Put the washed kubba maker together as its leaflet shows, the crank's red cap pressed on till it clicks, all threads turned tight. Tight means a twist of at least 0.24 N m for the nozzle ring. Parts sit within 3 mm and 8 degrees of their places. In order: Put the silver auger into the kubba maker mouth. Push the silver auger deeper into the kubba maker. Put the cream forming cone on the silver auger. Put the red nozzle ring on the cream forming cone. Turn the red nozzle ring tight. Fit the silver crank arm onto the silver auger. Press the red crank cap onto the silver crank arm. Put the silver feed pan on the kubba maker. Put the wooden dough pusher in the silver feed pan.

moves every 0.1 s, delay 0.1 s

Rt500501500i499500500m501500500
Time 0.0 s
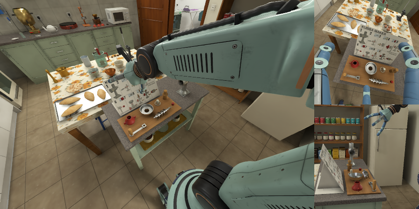C548 R472571352452564560585517550142t500418647i571541647m429541647e557509250

R501503500500498498500t500512500i490494500m510494500
R503508501501495494500
R504513502502492491500t500511500i491495500m509495500
R505515503503489489500t500507499i491495499m509495499
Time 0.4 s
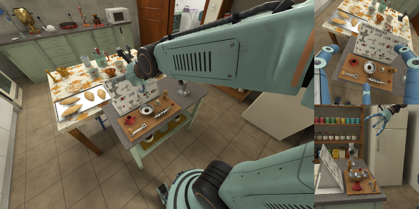C548 R473575352453567558582510556124t500430647i561535647m439535647e556509251

R505516503503488488500t500506500i491495500m509495500
R505518503503488487500t500505500i491495500m509495500
R505519503502487487500t500506500i490494500m510494500
R505519504502487487500t500507500i490494500m510494500
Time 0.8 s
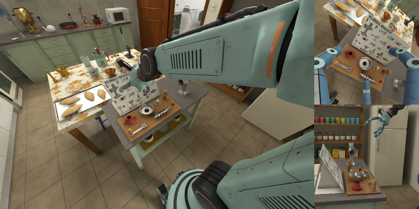C548 R475582353455573552570493571104t500437647i551529647m449529647e552508254

R506521505503487487500t500508500i490494500m510494500
R507522505503486488500t500508500i490494500m510494500
R507523506502486488500t500508500i490494500m510494500
R507523507502487488500t500508500i490494500m510494500
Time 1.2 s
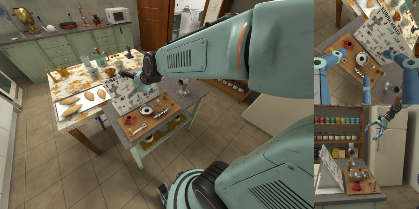C548 R478592355459579546551478583079t500447647i539522647m461522647e548508259

R507524507502487488500t500508500i495497500m505497500
R508525508502486488500t500511500i495497500m505497500
R509526508502485489500t500512500
R509526509502485489500t500502500i495497499m505497499
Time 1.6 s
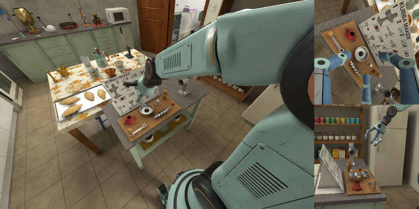C548 R481603358464584540528468591061t500459647i532518647m468518647e543509267

R509526509502486489500t500509498i485492496m515492496
R510527510502486489500t500504499i495497499m505497499
R511528511501485489500t500512498i490494497m510494497
R512529511501485489500t500500501i508504502m492504502
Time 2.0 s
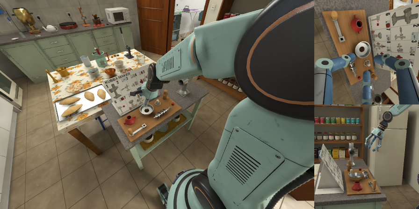C548 R486615363469589535501464593043t500466646i523513645m477513645e538511276

R513530511501485490500
R513531511501485490500i509505502m491505502
R514531512501485490500
R515532512500485490500
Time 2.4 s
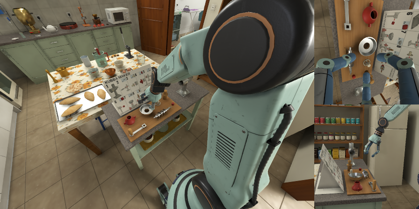C548 R492629368476592530474464590054t500465647i530517647m470517647e534515287

R516532512500484491500
R517533512500484491500
R517533511500484492500
R517534511499484492500
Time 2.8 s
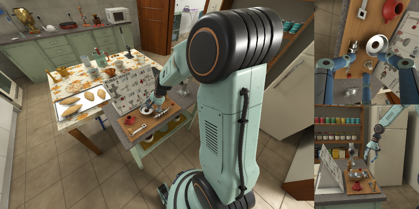C548 R498642372481595525452469582055t500464647i531518647m469518647e532520297

R515533509499485492500
R513530508499485493500
R510526506499488495500
R506521505500491497500
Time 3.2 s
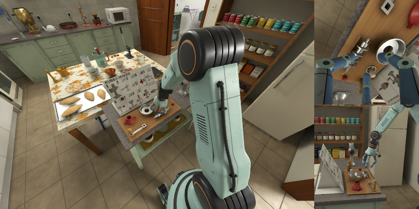C548 R504656376486597519431476568055t500464647i531518647m469518647e530527308

R503514503500495498500
R501506501500498499500
hold
hold
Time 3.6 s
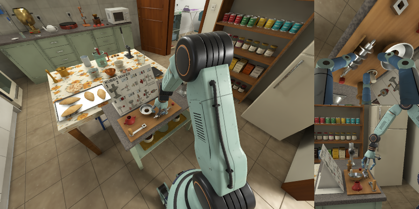C548 R506661377487598518426478564055t500464647i531518647m469518647e529531313

R499508502
R498517505
R497523505
R497523504500499501500
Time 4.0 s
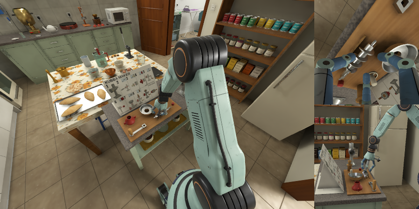C548 R505667379487598518426478564055t500464647i531518647m469518647e528535317

R498519503
R499514502500500500500
R499508501
hold
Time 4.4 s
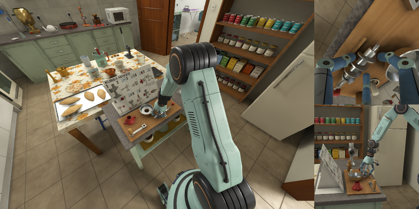C548 R504673380486597517426478563055t500464647i531518647m469518647e526540321

hold
hold
R500500500500501500500t500505500i496498500m504498500
R500501500
R500501500500502500500t500505500i496498500m504498500
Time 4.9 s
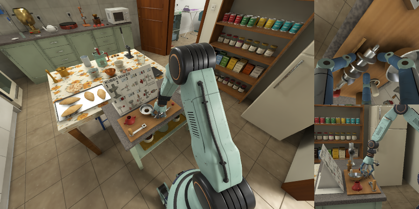C548 R504673380486597518426478564050t500468647i529516647m471516647e526540322

R501502500500502501500t500505500i496498500m504498500
R501502500500502501500t500505500i496498500m504498500
R501502500499502500500t500505500i496498500m504498500
R501502500499503500500t500505500i500500499m504498500
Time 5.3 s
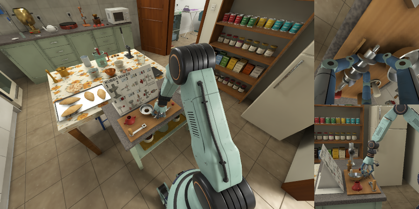C548 R504674380486597517429478566041t500474647i526515647m475514647e526540322

Rt500505500i501500500m504498500
Rt500501500m504498500
R500501501500501500500t500499500m504498500
Rm504497500
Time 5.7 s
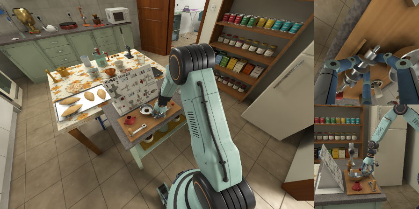C548 R504675380486598517430478568038t500476647i528516647m479512647e526541322

R500501500500501501500m504497500
R500501500m504497500
Rm504498500
Rt500501500m501500500
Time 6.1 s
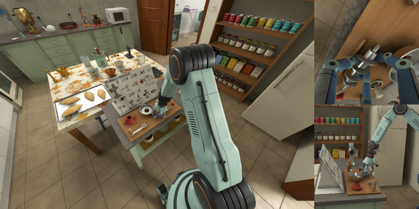C548 R504675380485597517431477569034t500475647i528515647m484509647e526541322

Rt500510496i488494495m511494494
Rt500517493i479489491m519490489
Rt500517492i478488490m520489487
R500498501t500515493m519490488
R503487505500501501500
R506475510499503502500t500516493i478488490m521490488
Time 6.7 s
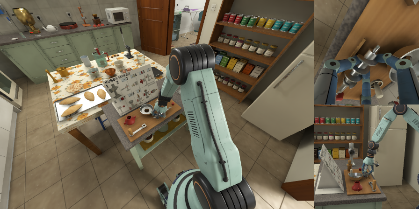C548 R505673380485597517432477569031t500477646i526515646m484508646e527540322

R510468520499504504500t500518491i476486488m524489485
R513466530499504504500t500520490i473484487m526487483
R515467537500502504500t500521490i472484486m527487482
R515469540502501503500
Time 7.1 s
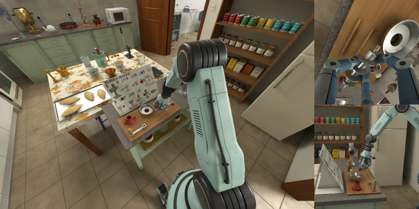C548 R510659392480597516437474573031t500477646i526515646m484507646e533537321

R515472541503500502500i473484486
R516474542504499501500
R519477543506498500500
R522481542508497499500
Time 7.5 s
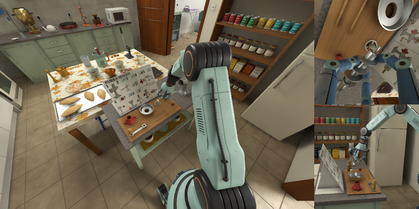C548 R517648411477595521436469571031t500477646i526515646m484507646e538540325

R528487538507497499500m528488482
R534493536505497499500
R535497532
R533499527502500500500
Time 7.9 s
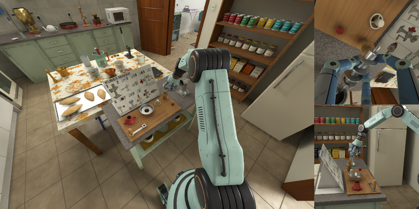C548 R530645427477594526433465566031t500477646i526515646m484507646e544548331

R526498520
R519498514
R510499507
Rm528489482
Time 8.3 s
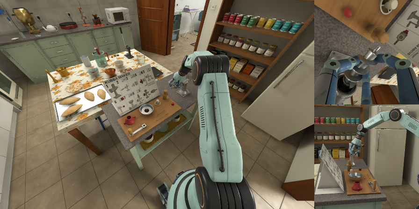C548 R539645433476593527434464566031t500477646i526515646m484507646e549553335

hold
R499498500
hold
R500499500501499499500
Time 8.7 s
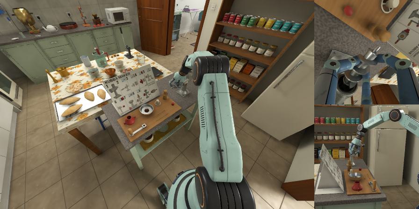C548 R539645434477593528434464566031t500477646i526515646m484508646e549553335

R502500501501498498500
R503500502501498498500
R505500503
R507499505501499499500
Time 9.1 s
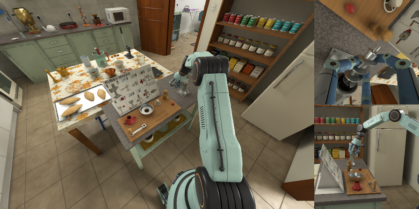C548 R540645435478593528431464564031t500477646i526515646m484508646e549554336

R507498505m529490481
R506498505
R507498505
R508498506
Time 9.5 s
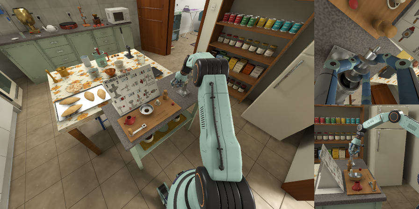C548 R543645437478593528431465563031t500477646i526515646m485508646e550556337

R507498505
R504499504
hold
hold
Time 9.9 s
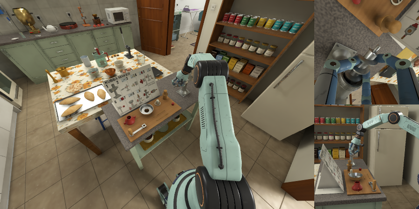C548 R545645439478593528431465563030t500477646i526515646m485508646e552559338

R500498500
hold
R500500500500500500500t500516493i479487491m522491488
Rt500506498i493495498m508497497
R500498500501499500500t500499500i501500500m499500500
R499497500501498499500t500497500i502502500m497502500
